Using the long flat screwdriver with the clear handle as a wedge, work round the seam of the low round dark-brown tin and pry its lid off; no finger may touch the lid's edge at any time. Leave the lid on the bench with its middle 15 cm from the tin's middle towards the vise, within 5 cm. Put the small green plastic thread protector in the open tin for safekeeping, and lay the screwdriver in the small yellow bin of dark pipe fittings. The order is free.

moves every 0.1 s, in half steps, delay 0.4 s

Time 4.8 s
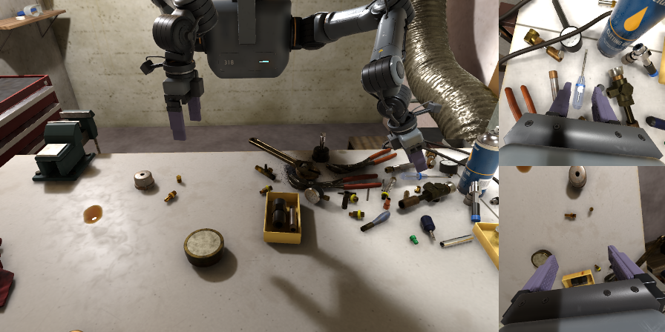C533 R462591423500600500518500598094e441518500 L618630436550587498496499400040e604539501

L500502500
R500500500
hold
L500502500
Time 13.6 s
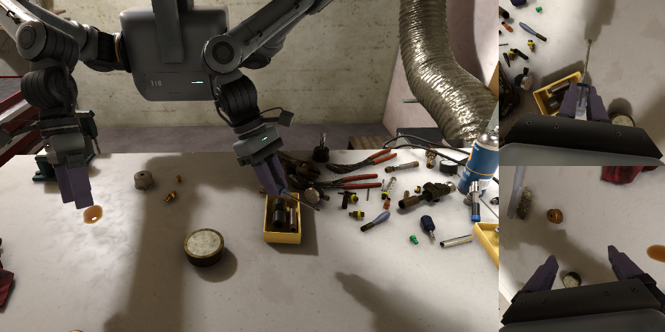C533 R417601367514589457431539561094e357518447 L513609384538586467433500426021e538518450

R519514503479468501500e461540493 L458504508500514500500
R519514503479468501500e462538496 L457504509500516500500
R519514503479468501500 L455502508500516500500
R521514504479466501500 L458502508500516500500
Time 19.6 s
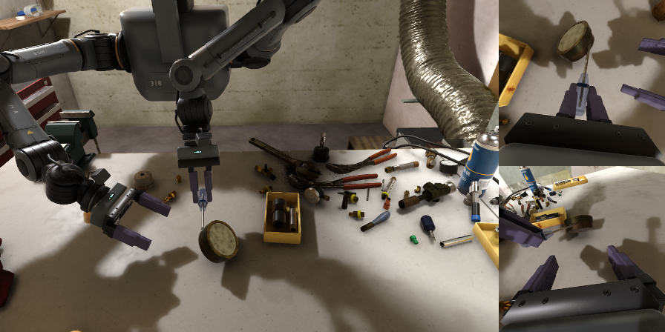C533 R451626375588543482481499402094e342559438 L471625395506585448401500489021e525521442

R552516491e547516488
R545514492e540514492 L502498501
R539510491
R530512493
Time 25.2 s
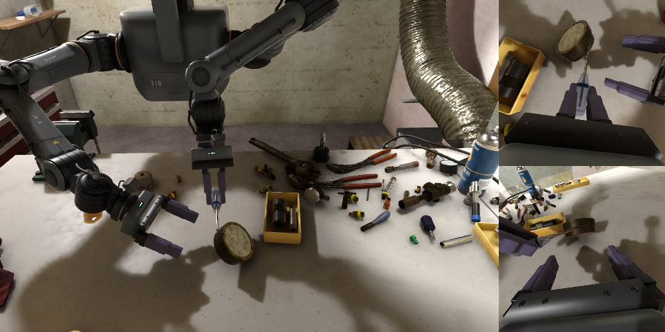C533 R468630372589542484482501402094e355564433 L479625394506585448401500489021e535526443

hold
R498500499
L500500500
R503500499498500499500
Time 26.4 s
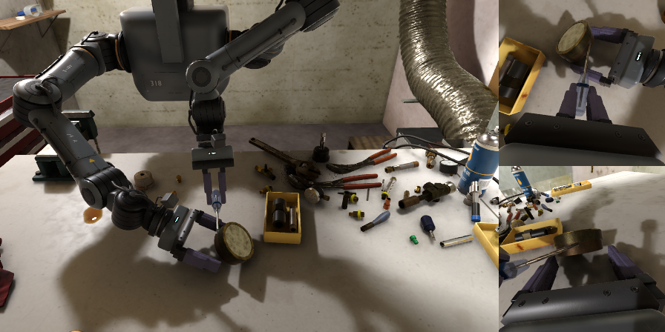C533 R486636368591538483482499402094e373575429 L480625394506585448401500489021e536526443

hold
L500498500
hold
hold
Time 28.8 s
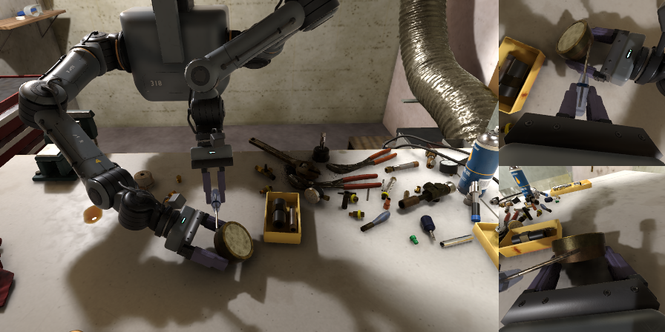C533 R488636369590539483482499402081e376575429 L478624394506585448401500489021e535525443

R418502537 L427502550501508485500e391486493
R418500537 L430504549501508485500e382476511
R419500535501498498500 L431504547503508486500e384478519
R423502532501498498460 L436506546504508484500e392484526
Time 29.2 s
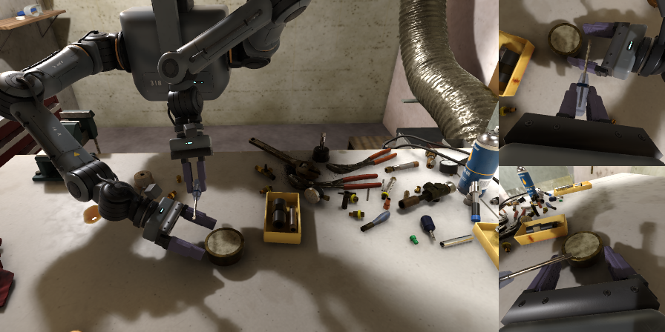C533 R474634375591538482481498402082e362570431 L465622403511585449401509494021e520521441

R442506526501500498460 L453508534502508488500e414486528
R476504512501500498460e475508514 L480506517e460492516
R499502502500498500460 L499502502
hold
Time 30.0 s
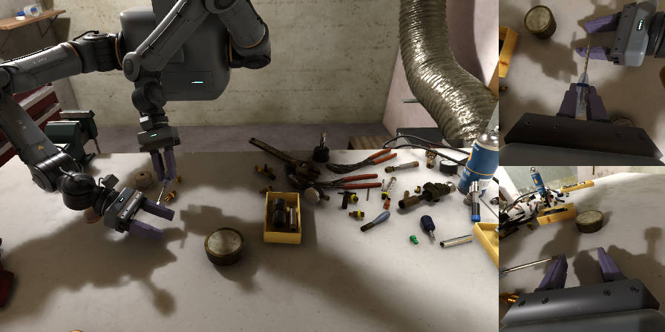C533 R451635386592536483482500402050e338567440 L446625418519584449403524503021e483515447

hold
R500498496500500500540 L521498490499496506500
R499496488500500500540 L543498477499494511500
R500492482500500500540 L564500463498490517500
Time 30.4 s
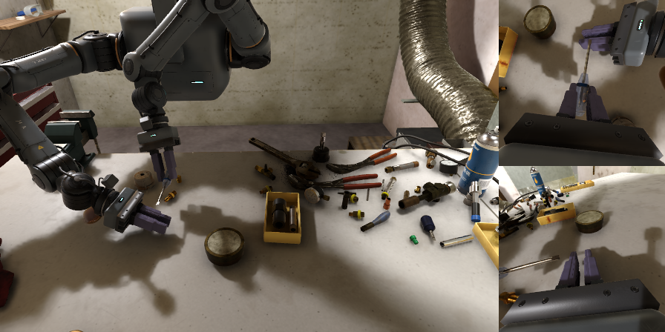C533 R451635386592536483482500402007e338567440 L446625418519584449403524503021e483515447

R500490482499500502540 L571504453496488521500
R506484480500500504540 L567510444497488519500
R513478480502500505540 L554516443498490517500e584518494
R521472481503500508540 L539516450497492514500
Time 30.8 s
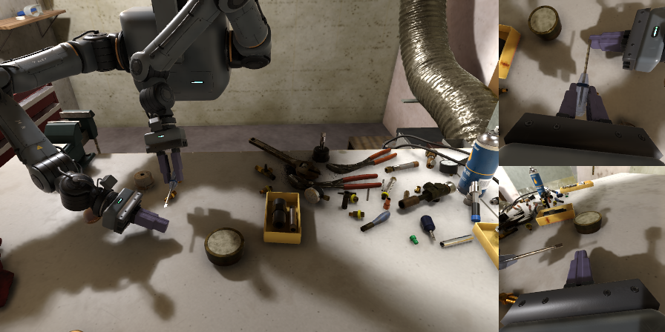C533 R450634384592536483482500402000e338567440 L452624414516585449402519500021e490514445

R529468483502500510540 L528512463499494511500e554526492
R525470486502502510540 L515506479499496506500e535520493
R518480491503502508529
R506490496
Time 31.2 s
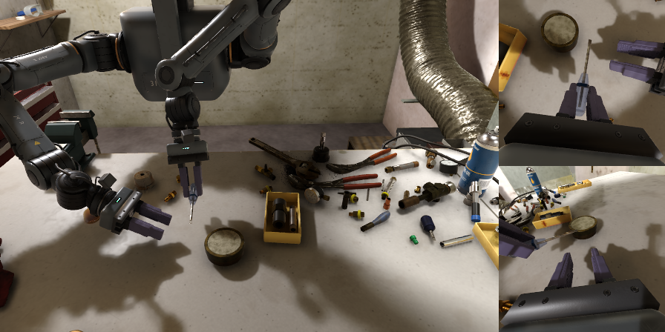C533 R452631380591539483482500402037e341565439 L464627403509585449400505492021e512517442

hold
R500500500
hold
L500500500
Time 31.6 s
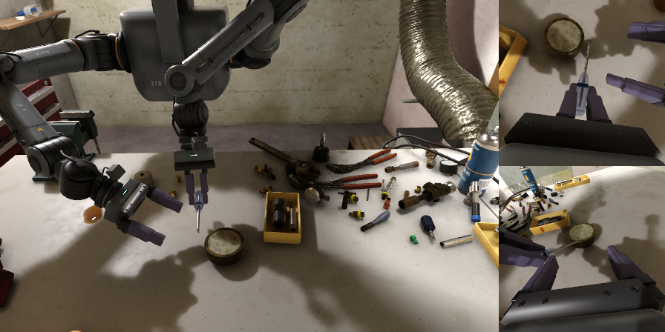C533 R457625377588545483481500402094e346559437 L468629398506586448401500489021e519521441

L500510500
L502522501
L504534500e507534481
L507542499e515550476
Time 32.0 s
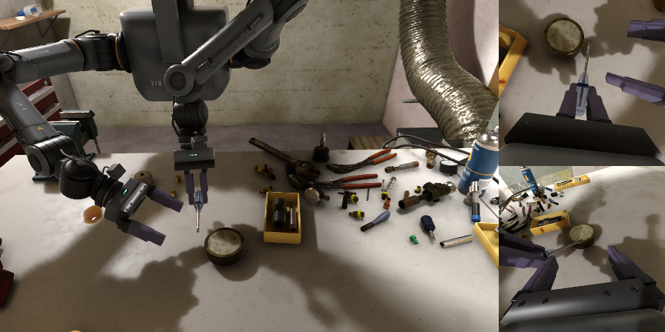C533 R457625377588545483481500402094e346558436 L468629398506585448401500489021e519521441

L509536500e514540482
L512524499e508520493
L510512498
L507502499
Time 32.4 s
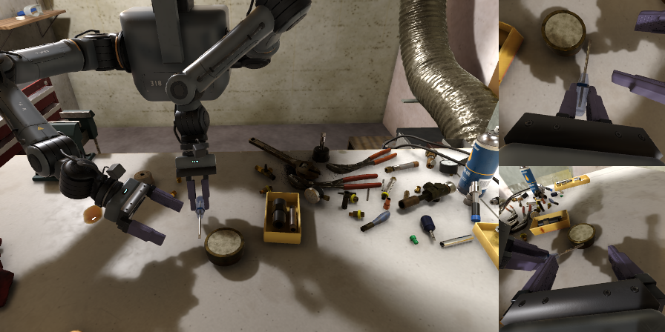C533 R457625377588545483481500402094e346558436 L469634398506586449401500489021e519525438

L508498497e515506501
L510496498e524510501
L512486499e525506504
L512478499e525500508
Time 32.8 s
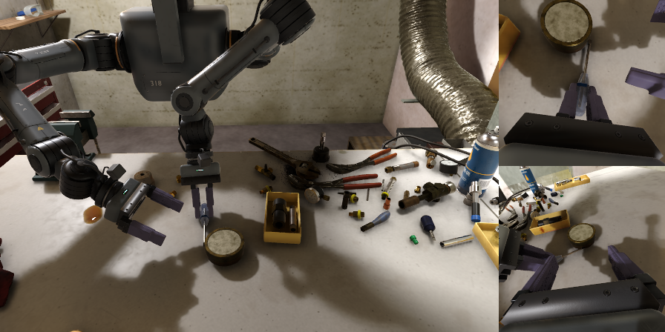C533 R457625377588545483481500402094e346558436 L471639398506585448401500489021e522531436

L513472497
L515468497
L518468496
L520470497
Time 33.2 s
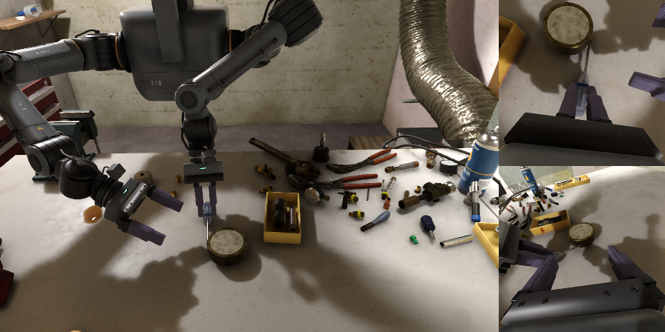C533 R457624377588545483481500402094e346558436 L473637398506586449401500489021e526532436

L522472496
L525474495
L524480497
L520486497
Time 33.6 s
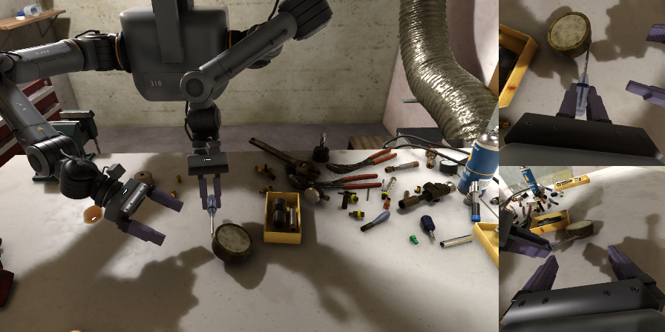C533 R457625377588545483481500402094e346558436 L476631397506586449401500489021e531529440

L510494498
hold
hold
R518506496500498500500
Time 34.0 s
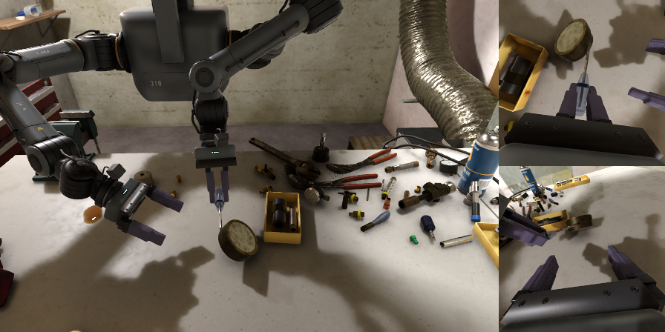C533 R457625377588545483481500402094e346558436 L482625396506586449401500489021e538527444

R539512491498494499500 L501498498
R560520488498494499500 L503498499
R573524486498492499500
R579526487498492499500
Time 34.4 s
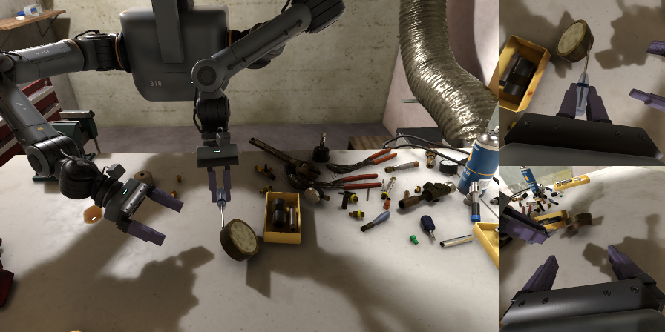C533 R457625377588545484481500402094e346558436 L482625396506586449401500489021e539527444

R575526485498492499500
R562520489498494499500
R545514492498496499500 L503498499
R522508496
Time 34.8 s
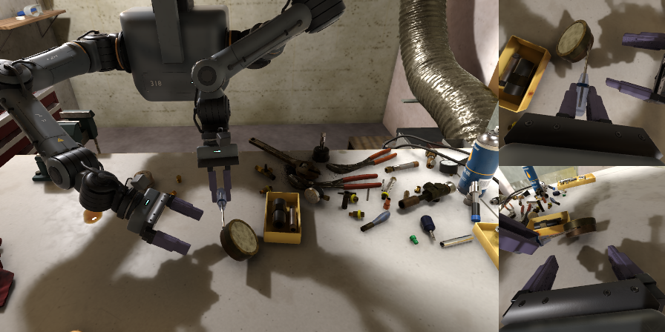C533 R471629374589545488487499401094e357564432 L482625396506585448401500489021e539527445

L500500500
hold
R498500499
R503500499
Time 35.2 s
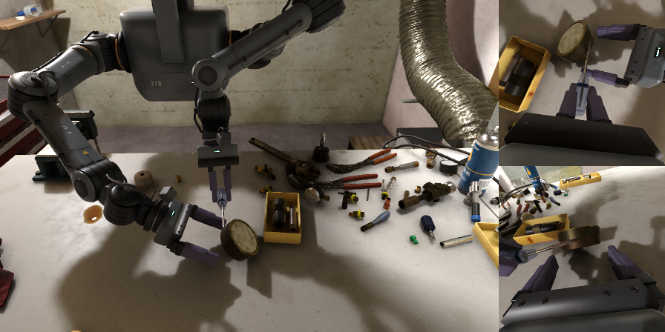C533 R484634371589544492492498400094e372570429 L483625396506586449401500489021e539527445

R513506497
R523510498498500499500
R530510499 L503498499
R529510497
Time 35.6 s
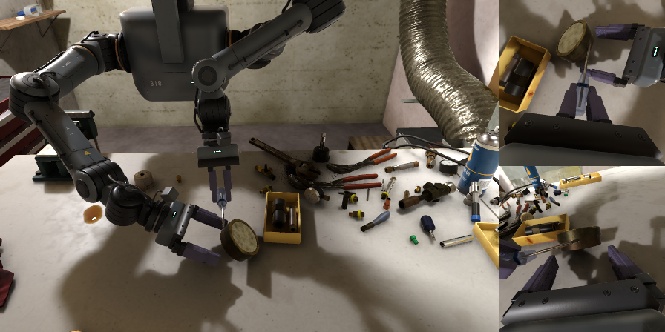C533 R484634371589544492492498400094e373570429 L482625396506586449401500489021e539527445

R524508497
R516506499
R509502500
hold
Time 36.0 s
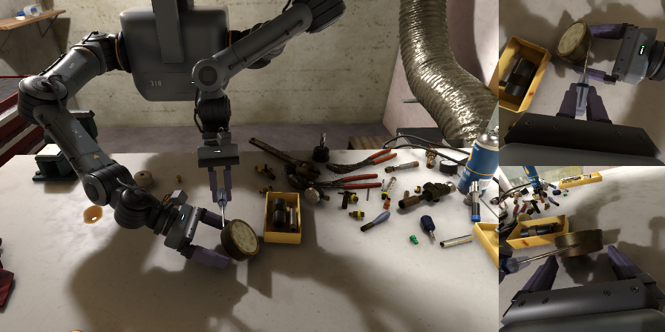C533 R489636371590544491492498400094e377573429 L483625396506586448401500489021e540527445

hold
hold
R500500500499500502460
R500500500499500502460
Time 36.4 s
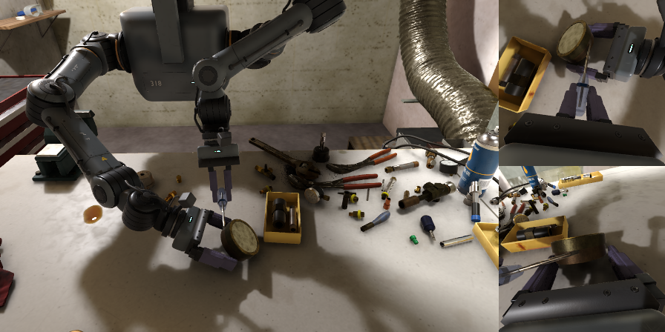C533 R492637370590544491492498400094e381574429 L483625396506586448401500489021e540527445

R500500500500500500460
hold
R500500500500500500460
R500500500500500500490
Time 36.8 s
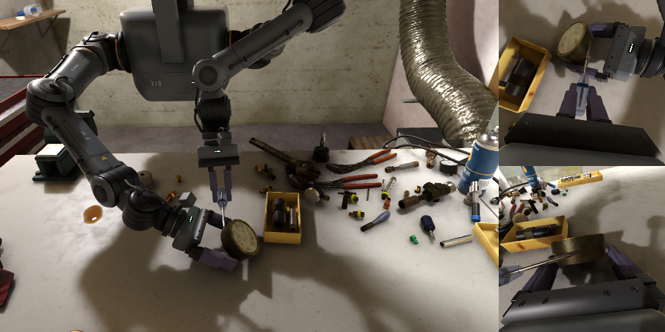C533 R492637370589544491492497400094e381574429 L483625396506586449401500489021e540527445

R500500500500500500490
R500500500500500500490
hold
hold
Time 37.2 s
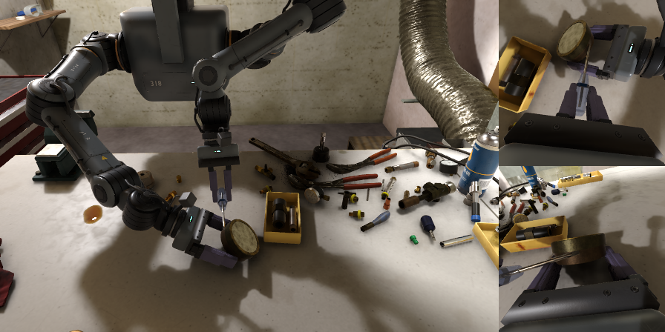C533 R492637370589544491492497400082e381574429 L483625396506586449401500489021e540527445

hold
hold
R495496502 L492496503
R488494505 L481490506
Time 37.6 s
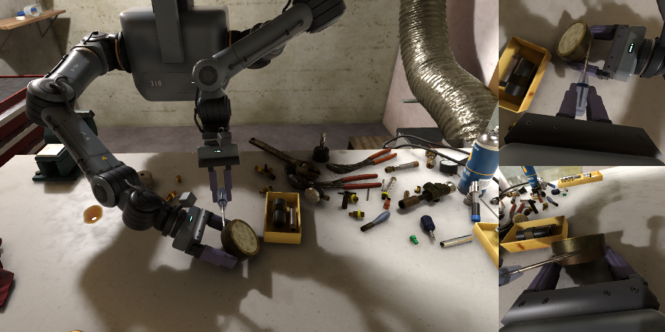C533 R492637370589544491492497400082e381574429 L483625396506586449401500489021e540527445

R473492509 L468488515500502496500
R457490514501502498500 L457490527501506489500e436474485
R438492520501504498500 L443494536503508486500e417474482
R429498524502504496500e427478507 L437498539503508486500e408482482
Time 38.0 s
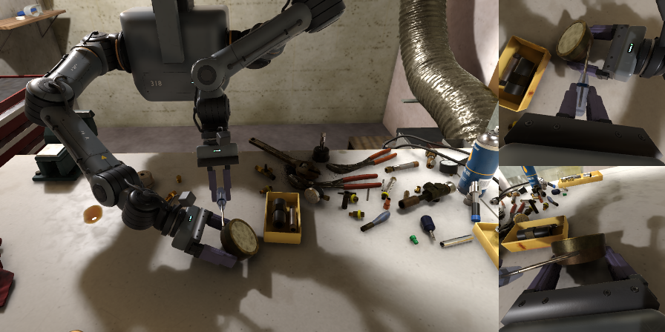C533 R491636371589544491492497400082e380574429 L482624396506586449401500488021e539527445

R425500527502504496500e427482512 L434502540502508488500e407488484
R425498527501506498500 L436502541502510488500e398478497
R425500527501506498500 L437504539503510486500e392472509
R425500527502504496500 L440506539503508486500e394480513
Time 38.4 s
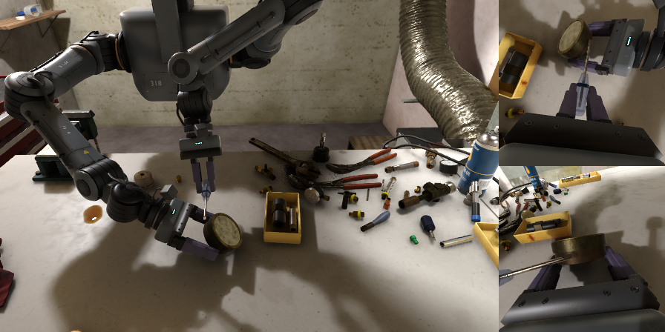C533 R480635375589544489489498401081e369570429 L471623403511585449401508493021e526522442

R426500525502504496500 L440506539502508488500e396480523
R429500524501504498500 L443504536500510487500e403484527
R439504523501504498500e442504529 L453510530500508487500e418500519
R453506516e452516527 L466514523501506489500
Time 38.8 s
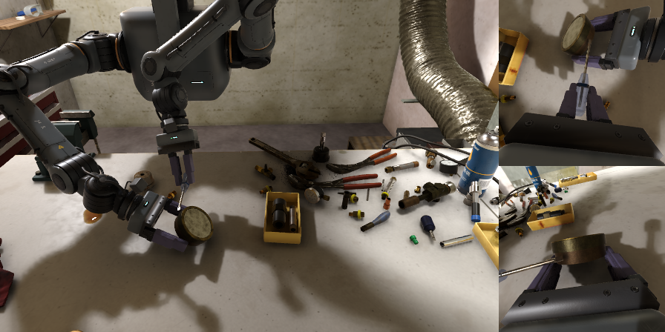C533 R464635381590542486485499401081e353566433 L457623412516585449402519500021e504517441

R468508510e468514519 L482516518501504489500
R481506506 L493514510499504488500
R492502503 L498508504
hold
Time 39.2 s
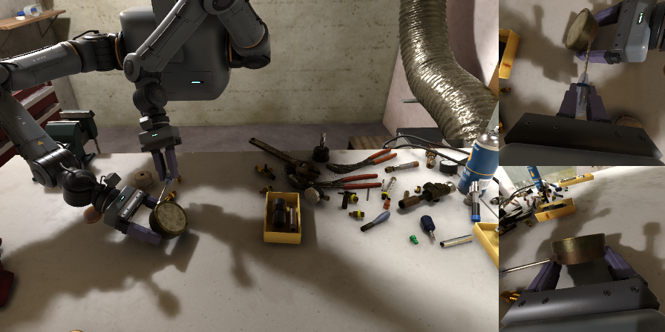C533 R449636387590541483481500402081e338566440 L445625420521583448404529506021e482515446

hold
L500498500
R500502500
L502500496
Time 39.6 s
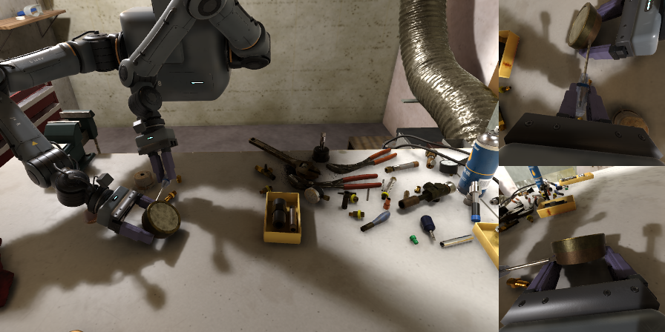C533 R445637388590541483482500402081e334567443 L444628422525581448407534508021e475518448

R500504500 L505502494
L507498495
R499506502 L508492497
L511490497
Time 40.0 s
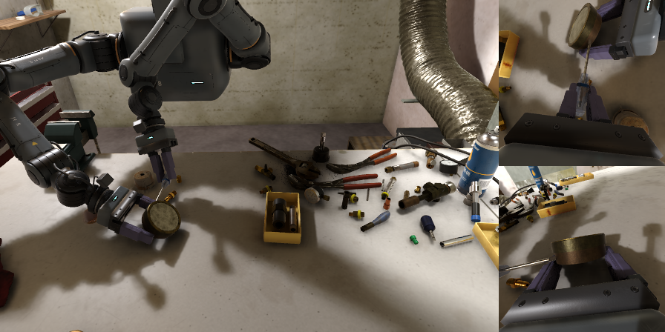C533 R445637388590540483482500402081e334567443 L444628422525581448406534508021e475518448

R499508502 L508490497
L496492495500492500500
L480494492502484501500
L469490486506480501500
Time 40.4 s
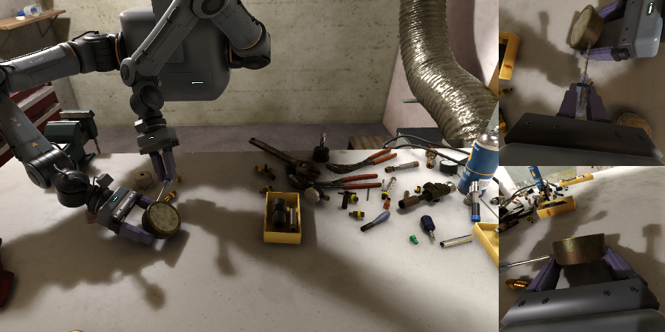C533 R445637388590540483481500402081e334568443 L445627421524582448406534510021e476517447

L470484480511478501500
L485484481509484500500
L501486489503492499500
L509488496
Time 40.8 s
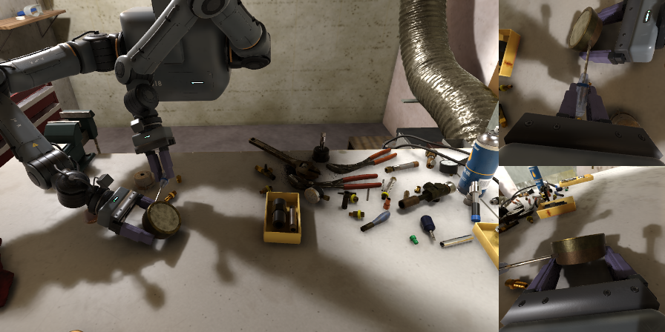C533 R446637388590539483481500402081e334568443 L442626420527583452406533504021e477517447

L510488494496494498500
L496492491498490499500
L482496486500484500500
L475498478505478498500e467514503
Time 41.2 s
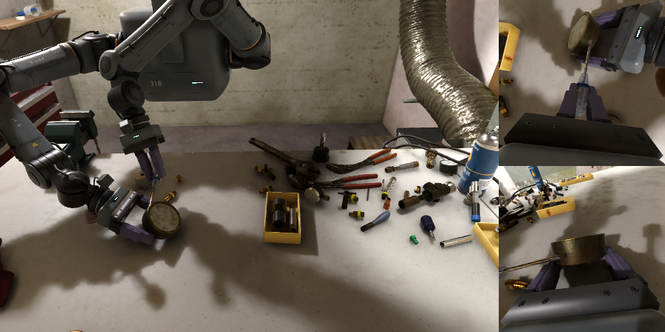C533 R446637388590540483481500402081e334568443 L439623417530587460405532499021e476518447

L478494473510478498500e463508510
L489492478507484499500e473500513
L500494491501490498500e485494512
L508494497e493492510
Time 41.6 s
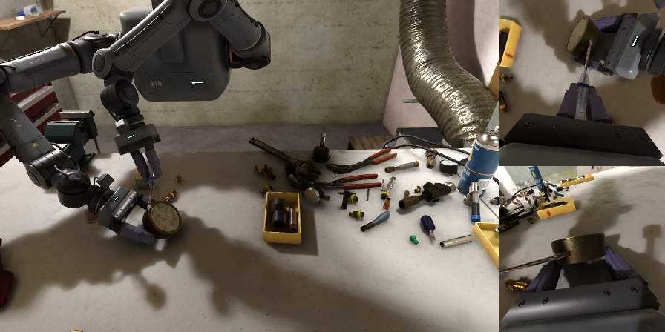C533 R446637388590539483482500402081e334568443 L437622415533587464406532492021e475519447

L513490496
L516490495
L518490496
L517492498496494500500
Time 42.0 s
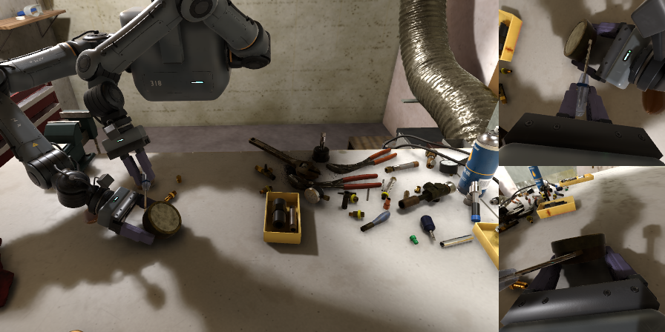C533 R446637388590540483482499402081e334568443 L434621412536589471407533486021e469519449

L515494497494492504500
hold
L510496498
hold
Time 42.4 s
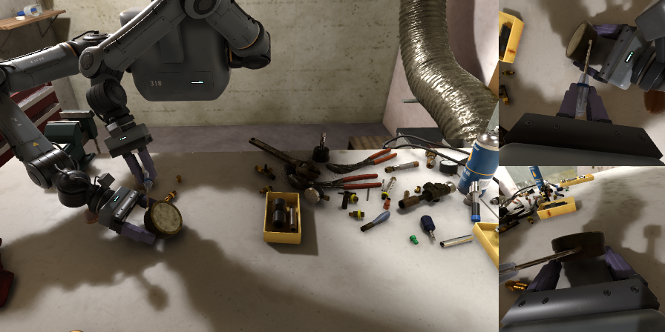C533 R446636388590540483482499402081e334568443 L436619411534589471406532487021e471517449

hold
R489516503 L513498497
R489520503 L515498497
L515498497
